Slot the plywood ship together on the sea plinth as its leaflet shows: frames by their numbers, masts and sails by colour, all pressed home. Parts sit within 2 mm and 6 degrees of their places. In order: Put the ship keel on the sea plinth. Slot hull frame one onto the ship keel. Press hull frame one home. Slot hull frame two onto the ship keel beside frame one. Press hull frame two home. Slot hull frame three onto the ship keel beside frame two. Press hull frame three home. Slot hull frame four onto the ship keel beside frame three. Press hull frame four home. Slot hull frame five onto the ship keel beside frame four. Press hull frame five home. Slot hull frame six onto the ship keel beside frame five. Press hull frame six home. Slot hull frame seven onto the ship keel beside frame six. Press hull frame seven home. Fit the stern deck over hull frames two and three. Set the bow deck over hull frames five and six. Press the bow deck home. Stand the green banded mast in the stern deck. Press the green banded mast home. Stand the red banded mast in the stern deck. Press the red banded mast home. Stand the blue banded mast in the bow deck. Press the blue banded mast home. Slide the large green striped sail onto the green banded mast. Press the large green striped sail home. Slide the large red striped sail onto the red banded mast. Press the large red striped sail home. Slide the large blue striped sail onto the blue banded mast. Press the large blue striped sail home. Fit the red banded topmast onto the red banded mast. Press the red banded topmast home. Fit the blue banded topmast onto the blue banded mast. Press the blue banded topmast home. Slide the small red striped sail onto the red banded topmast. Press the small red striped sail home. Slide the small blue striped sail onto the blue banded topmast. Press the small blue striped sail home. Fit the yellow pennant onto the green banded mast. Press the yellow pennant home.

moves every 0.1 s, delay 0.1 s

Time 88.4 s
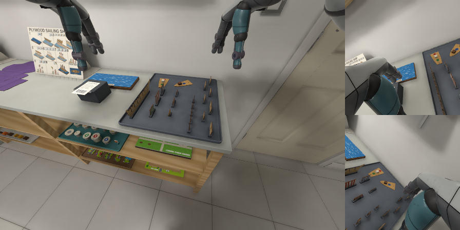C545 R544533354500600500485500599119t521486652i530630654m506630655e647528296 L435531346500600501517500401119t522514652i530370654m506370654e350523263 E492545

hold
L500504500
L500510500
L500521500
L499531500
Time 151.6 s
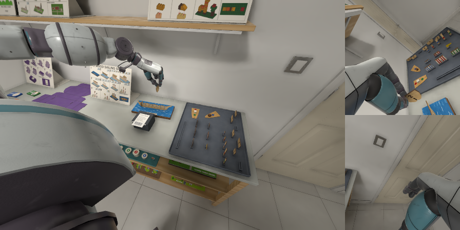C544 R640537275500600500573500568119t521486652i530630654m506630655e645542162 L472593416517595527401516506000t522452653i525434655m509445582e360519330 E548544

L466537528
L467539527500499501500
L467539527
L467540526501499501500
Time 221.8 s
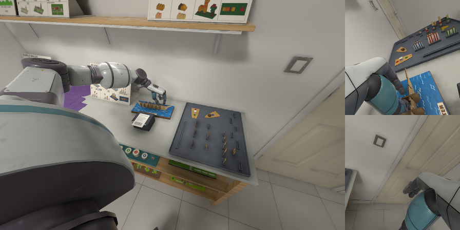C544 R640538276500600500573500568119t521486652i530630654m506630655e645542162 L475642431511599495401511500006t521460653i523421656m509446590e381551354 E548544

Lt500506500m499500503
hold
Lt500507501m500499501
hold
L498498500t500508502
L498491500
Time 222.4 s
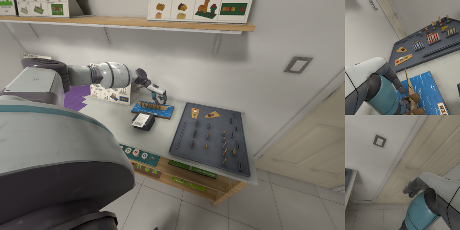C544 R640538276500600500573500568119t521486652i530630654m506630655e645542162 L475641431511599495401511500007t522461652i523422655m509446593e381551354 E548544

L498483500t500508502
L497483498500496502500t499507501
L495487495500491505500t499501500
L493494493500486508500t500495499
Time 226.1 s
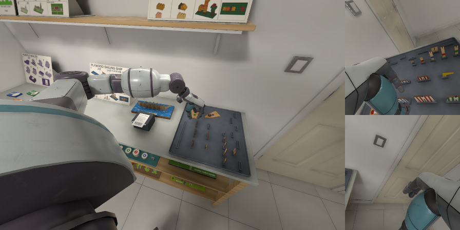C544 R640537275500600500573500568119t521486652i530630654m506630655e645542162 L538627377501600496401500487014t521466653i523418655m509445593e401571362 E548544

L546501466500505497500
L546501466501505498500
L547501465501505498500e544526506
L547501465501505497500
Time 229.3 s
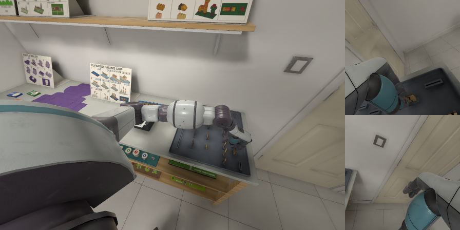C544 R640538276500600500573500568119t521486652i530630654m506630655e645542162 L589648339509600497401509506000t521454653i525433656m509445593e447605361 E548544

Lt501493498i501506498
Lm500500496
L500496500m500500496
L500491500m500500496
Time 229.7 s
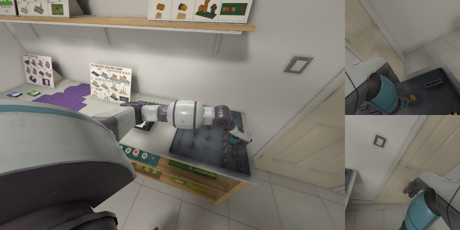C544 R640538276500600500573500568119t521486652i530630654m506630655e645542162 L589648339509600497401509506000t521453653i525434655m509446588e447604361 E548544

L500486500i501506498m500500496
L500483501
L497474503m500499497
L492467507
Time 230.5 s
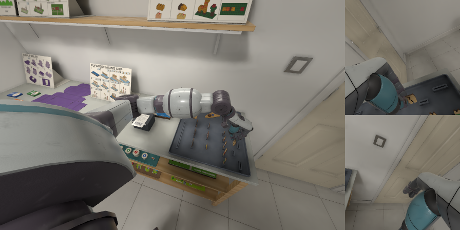C544 R640538276500600500573500568119t521486652i530630654m506630655e645542162 L581627346509600498401509506000t521453653i525434655m509445581e437592366 E548544

L457494538e453474502
L457498538e454475499
L457500538500499501500
L457500537
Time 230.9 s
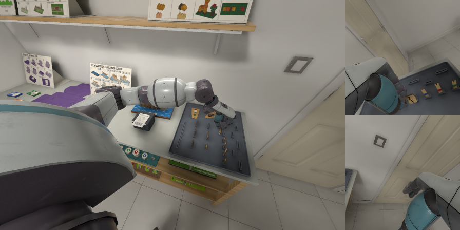C544 R640537275500600500573500568119t521486652i530630654m506630655e645542162 L565624359509600498401509505000t521453653i525434655m509445581e422584366 E548544

L457500537
L456500538
L456500538500499500500
L457500538
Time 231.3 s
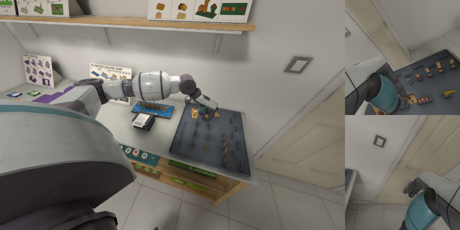C544 R640537275500600500573500568119t521486652i530630654m506630655e645542162 L545624376509600498400509504000t521453653i525434655m509445581e401571362 E548544

L457500537
L457499538500499501500
L457500537
L457500537
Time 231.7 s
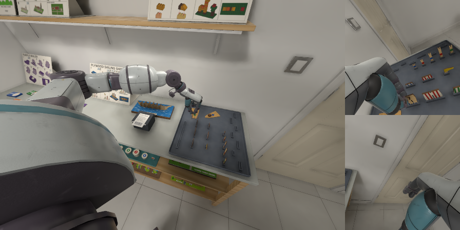C544 R640537275500600500573500568119t521486652i530630654m506630655e645542162 L527624391509600499400509503000t521453653i525434655m509445581e389560358 E548544

L457500538500499500500
L456500538
L456500537
L457500537500499501500
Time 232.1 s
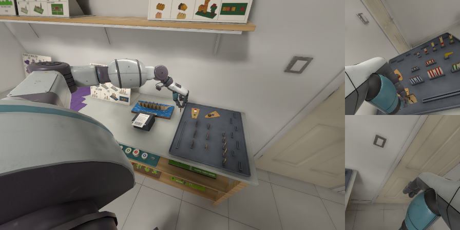C544 R640537275500600500573500568119t521486652i530630654m506630655e645542162 L509623407509600499400509502000t521453653i525434655m509445581e382551354 E548544

L457502537
L458503537500499501500
L461507534
L467511528
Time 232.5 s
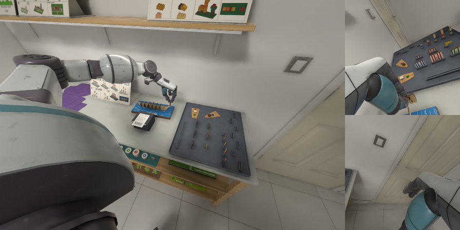C544 R640537275500600500573500568119t521486652i530630654m506630655e645542162 L493624420509600499400509501000t521453653i525434655m509445581e380547353 E548544

L479515518
L490515509
L497510503
hold
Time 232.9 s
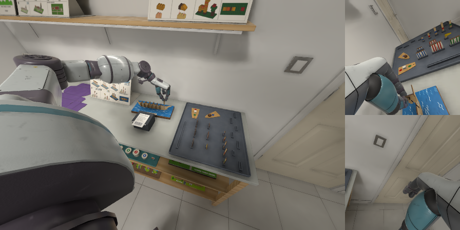C544 R640537275500600500573500568119t521486652i530630654m506630655e645542162 L483629428509600498400509501000t521453653i525434655m509445581e380548353 E548544

L500500499
hold
hold
L499502500
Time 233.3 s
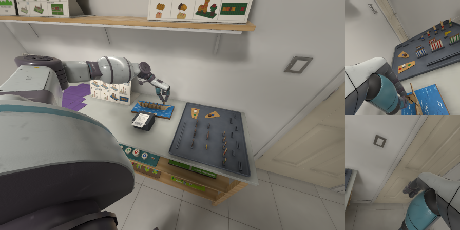C544 R640537275500600500573500568119t521486652i530630654m506630655e645542162 L483630428508600499400508501000t521453653i525434655m509445581e380549353 E548544

L499504499499502500500
L499504499
L501503500
L501502501
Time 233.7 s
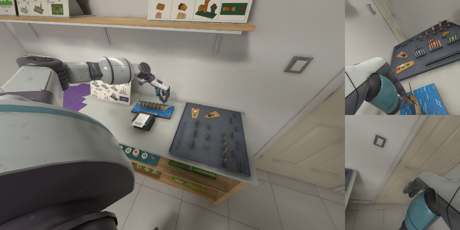C544 R640537275500600500573500568119t521486652i530630654m506630655e645542162 L482631428508600498400508503000t521453653i525434655m509445581e381550353 E548544

L501502501
L500503500
L500504500
hold
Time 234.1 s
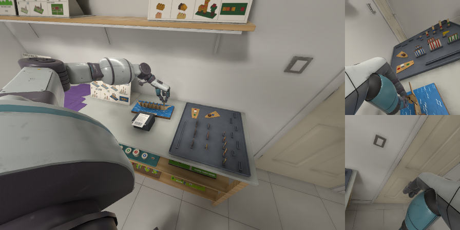C544 R640537275500600500573500568119t521486652i530630654m506630655e645542162 L483632428508600498400508503000t521453653i525434655m509445581e381551353 E548544

L500501500
hold
hold
L500505500
L500510500
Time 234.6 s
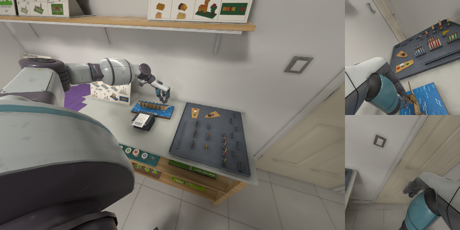C544 R640537275500600500573500568119t521486652i530630654m506630655e645542162 L483633428508600498400508503000t521453653i525434655m509445581e381551354 E548544

L500512500
L500508500
L500506500e501498501
L500506500
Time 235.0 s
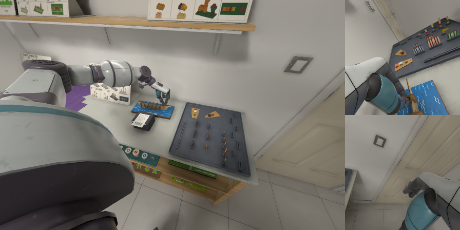C544 R640537275500600500573500568119t521486652i530630654m506630655e645542162 L483637428508600498400508503000t521453653i525434655m509445581e382552354 E548544

L500508500
L500511500
L500508500
L500503500
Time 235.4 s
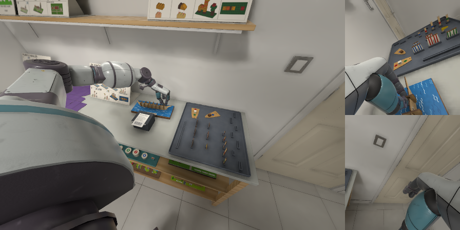C544 R640537275500600500573500568119t521486652i530630654m506630655e645542162 L483640428508600498400508503000t521453653i525434655m509445581e383553354 E548544

hold
hold
Lt501497499i501503499
Lt501500500i500501500
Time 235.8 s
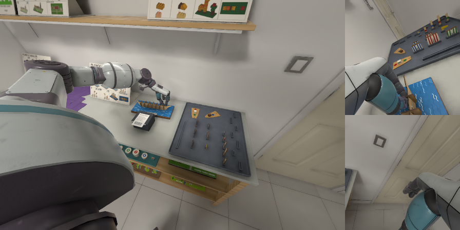C544 R640537275500600500573500568119t521486652i530630654m506630655e645542162 L483640428508600498400508503000t521453653i525434655m509445581e383553354 E548544

Lt500501500i500499500
L500499500
Lt500501500i500499500
Lt500501500i499499500
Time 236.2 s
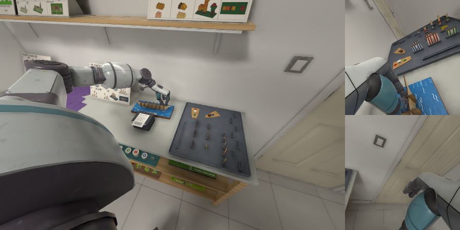C544 R640537275500600500573500568119t521486652i530630654m506630655e645542162 L483640428508600498400508503000t521454653i525432655m509445581e382553354 E548544

Lt500505500i499495500m500500501
Lt501510500i499490500m500501506
Lt501512500m500500507
Lt501510500i499494500m500500506
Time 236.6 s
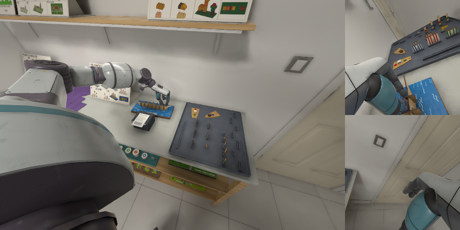C544 R640537275500600500573500568119t521486652i530630654m506630655e645542162 L483640428508600498400508503005t521461653i524425655m509446585e383553354 E548544

Lt501508500m500501504
Lm500501504
Lt502507501m500500503
hold
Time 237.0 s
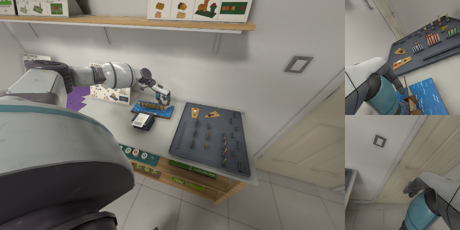C544 R640537275500600500573500568119t521486652i530630654m506630655e645542162 L483640428508600498400508503009t521464652i523422655m509446592e382553354 E548544

L498495500t502507502
L498488500
L497484499500497501500
L496486497499493503500t501503501
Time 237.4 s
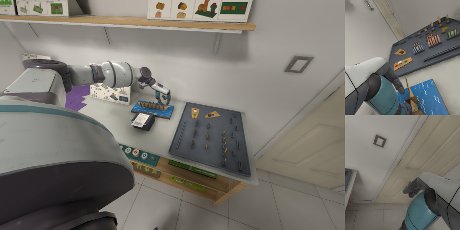C544 R640537275500600500573500568119t521486652i530630654m506630655e645542162 L482636427508600498400508501016t522470654i523422655m509446592e381551354 E548544

L495491495499488505500t499495500
L494497493499485507500t499493500
L493500493499484508500
L493500493499484507500t500497500
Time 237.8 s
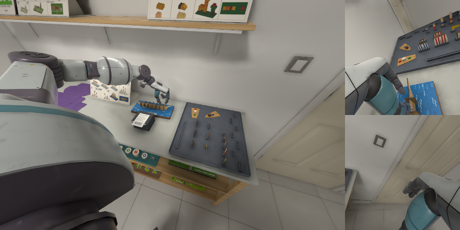C544 R640537275500600500573500568119t521486652i530630654m506630655e645542162 L480634425501600497401500485011t522465654i523422655m509446592e379545352 E548544

L494500494500485506500
L494500495500488505500
L496502496500492504500
L498506498500495502500
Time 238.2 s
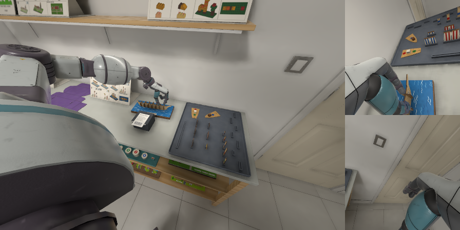C544 R640537275500600500573500568119t521486652i530630654m506630655e645542162 L477635423493600495407491465009t522463654i523422655m509446592e376540350 E548544

L500510500500498501500
L500511500
L500511500
L499515499i500498500
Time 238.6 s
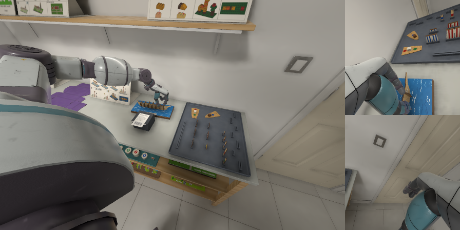C544 R640537275500600500573500568119t521486652i530630654m506630655e645542162 L477637423492600495408491463008t522463654i524423655m509446592e376540350 E548544

L498517499
Li499496501
Li499494502
Li499493502
Li499492503
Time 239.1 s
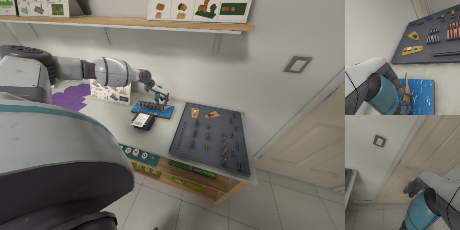C544 R640537275500600500573500568119t521486652i530630654m506630655e645542163 L478638424494600496408493462007t522463654i524425653m509446592e377541351 E548544

L497510499t499503500i498488503
L497502499t500507499i498482502
L501488500t500510499i497478501
L508471501t500508500i497477501
L519457501i499491500
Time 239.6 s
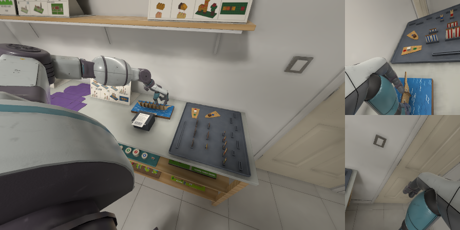C544 R640537275500600500573500568119t521486652i530630654m506630655e645542162 L478634423492600495408491463024t522471653i522407655m509446592e376539350 E548544

L531454499t500502500i501505499
L541458499500499501500i501509499
L546463501
L549469502500498500500
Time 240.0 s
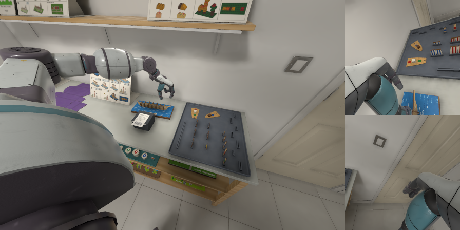C544 R640537275500600500573500568119t521486652i530630654m506630655e645542162 L491616423492600495408491462026t521474653i522408655m509446592e381547354 E548544

L550474501500496500500
L548479500501492500500
L545486499502486500500
L541494499503481500500e529519512
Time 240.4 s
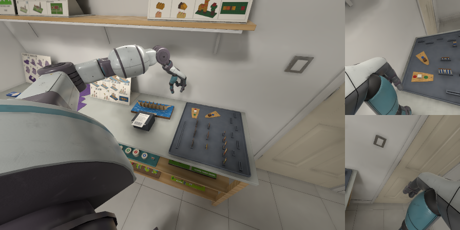C544 R640537275500600500573500568119t521486652i530630654m506630655e645542162 L510606424492600495412491454026t521474653i522409654m509446592e395561361 E548544

L538503499503480499500
L534509500504480499500
L530518499503480499500
L527521499504480499500
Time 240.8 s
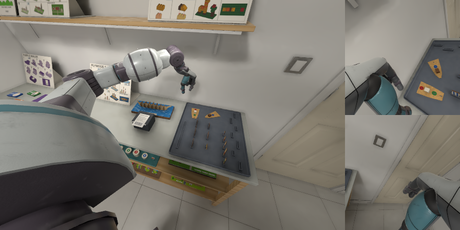C544 R640538276500600500573500568119t521486652i530630654m506630655e645542162 L526608424495600496428494430026t521474653i522409654m509446592e406570365 E548544

L524525499503480499500
L521527498503480499500
L519530499503480499500
L517533499503481499500
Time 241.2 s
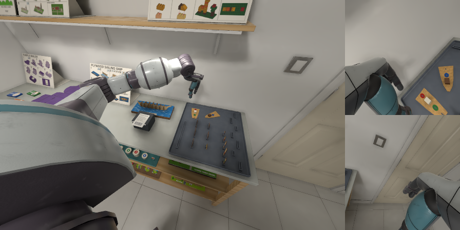C544 R640537276500600500573500568119t521486652i530630654m506630655e645542162 L536617424497600499451498413026t521474653i522409654m509446592e416579366 E548544

L515534499503481498500
L513536499503483498500
L510542499502487499500e517521496
L507541499502492500500
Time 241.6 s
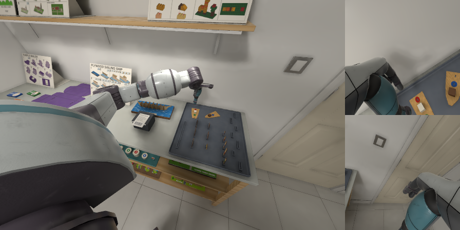C544 R640538276500600500573500568119t521486652i530630654m506630655e645542162 L542630424501600501475502403026t521474653i522409654m509446592e425589365 E548544

L503533499501495500500
L501520499501497500500
L499510499
hold
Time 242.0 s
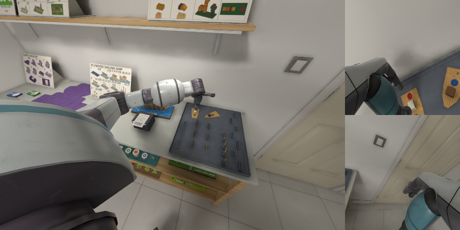C544 R640537275500600500573500568119t521486652i530630654m506630655e645542162 L544642424501600503482503402026t521474653i522409654m509446592e427593364 E548544

hold
hold
L500508500t500498500i500503500
L499516499t500497500i501504500
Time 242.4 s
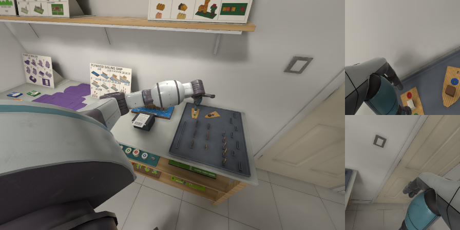C544 R640537276500600500573500568119t521486652i530630654m506630655e645542162 L544642424501600503482503402026t521474653i522409654m509446592e427593364 E548544

L499520499t500497500i501504500
L499517500t500496500i501504500
L499515500t500496500i500504500
L499513500t500496500i500504500
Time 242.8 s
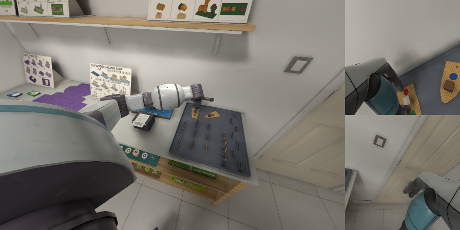C544 R640537275500600500573500568119t521486652i530630654m506630655e645542162 L543650424500600503482503402019t522470653i523415654m509446592e427596362 E548544

L500509500t500496500i500504500
Lt499496500i500504500
Lt499496500i500504500
Lt500496500i501504500
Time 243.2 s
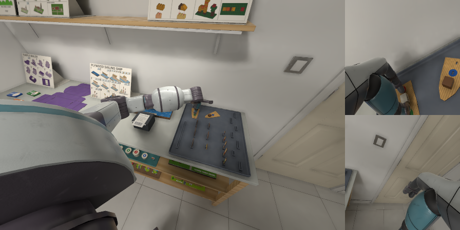C544 R640537275500600500573500568119t521486652i530630654m506630655e645542162 L543653424500600503482503402012t521465653i523419655m509446592e427597362 E548544

Lt500496500i500504500
Lt500496500i500504500
Lt500499500i500501500
Lt501496499i501503499m500500499
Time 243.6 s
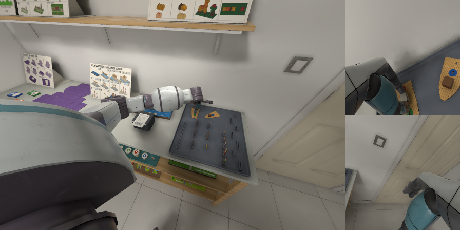C544 R640537275500600500573500568119t521486652i530630654m506630655e645542162 L543652424500600503482503402008t521462654i523423655m509446592e427597362 E548544

Lt501494498i501506498m500501496
hold
L500499500t501493498i501507498m500500496
L500495500m500500496
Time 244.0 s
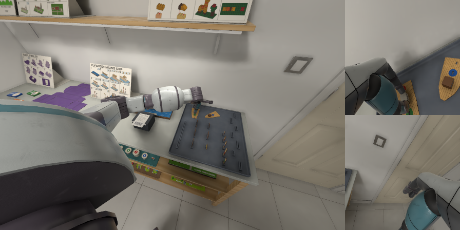C544 R640537275500600500573500568119t521486652i530630654m506630655e645542162 L543653424500600503482503402006t521461653i524423654m509446588e427597362 E548544

L500491500m500500496e498493503
L499486500500501500500t500493499m500500496
L499482500
L498474498500502500500m500500496
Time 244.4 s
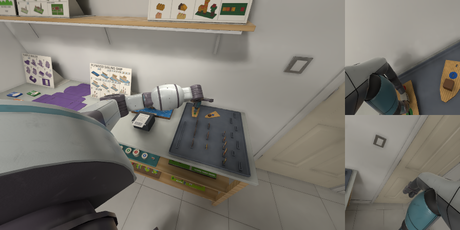C544 R640538276500600500573500568119t521486652i530630654m506630655e645542162 L543647424500600503481503402006t521461653i524423654m509446583e426594363 E548544

L496465496500504500500
L490456493499507500500
L483453489499510500500t501493498m500499498
L477453484499514500500e463465502
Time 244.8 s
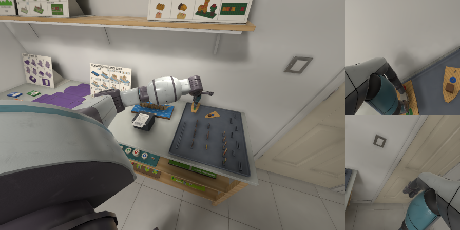C544 R640538275500600500573500568119t521486652i530630654m506630655e645542162 L539631421501600503472503404006t521461653i524423654m509446580e419586364 E548544

L473456480500518500500
L468459478499520500500
L463463477499520500500
L458466480499519500500
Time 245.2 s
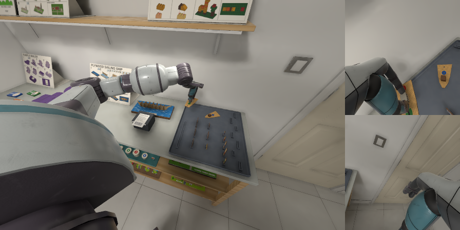C544 R640538275500600500573500568119t521486652i530630654m506630655e645542162 L527614412501600504448504415007t521461653i524423654m509445579e400569362 E548544

L455471483498520499500
L451477487498520499500
L448483492498520500500
L445489498498520500500
